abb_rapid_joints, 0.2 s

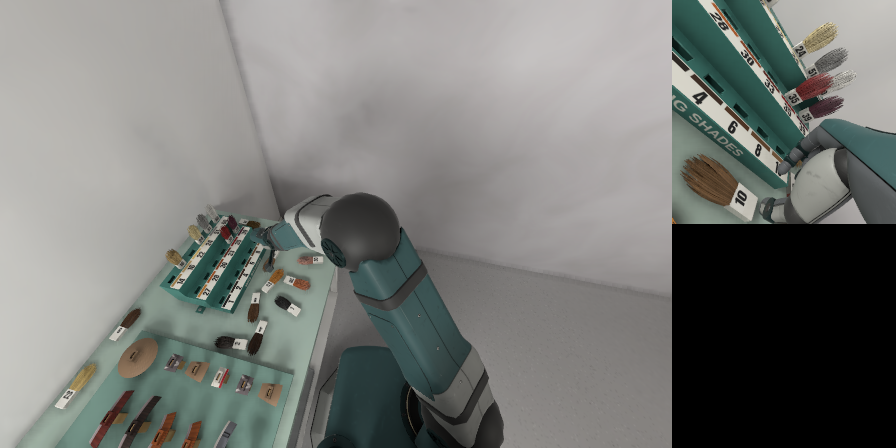R joints -57 39 103 -7 -23, 406 531 49, 31 3 -95, 25 96 11, 19, tips 15 23 124, 15 71 125, 6 44 74. Torso joints 478. Base. Head 13 50. Camera 15 191 715, 63 15 -77, 23 -97 0
MoveAbsJ [-56.9,38.6,102.7,-7.3,-23.5], vmax, fine, tool0;
g_MoveTo 19.4;
Set_thumb [15.0,22.9,123.9];
Set_index [15.3,70.9,125.2];
Set_middle [6.5,43.9,73.8];
Set_torso [477.7];
Set_base [0.0,0.0,0.0];
Set_head [13.3,50.0];

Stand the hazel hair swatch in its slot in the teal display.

MoveAbsJ [-58.0,37.5,104.4,-4.7,-32.6], vmax, fine, tool0;
g_MoveTo 19.5;
Set_thumb [15.1,23.2,123.9];
Set_index [15.2,70.9,125.2];
Set_middle [6.4,43.9,74.0];
Set_base [0.1,0.0,0.0];
